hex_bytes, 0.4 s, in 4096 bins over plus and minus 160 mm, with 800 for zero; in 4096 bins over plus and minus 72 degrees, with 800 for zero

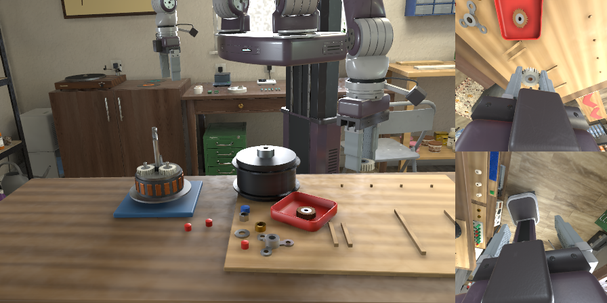R -195 165 1292, 0 100 0, -45 0 89, 94. L 241 264 692, 0 100 0, 78 0 63, 37. Base. Camera 412, -1 32 95, 100 4 0

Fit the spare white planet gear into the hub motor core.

800800800800800800000C2A5FB6637F88048B8FFF800800800
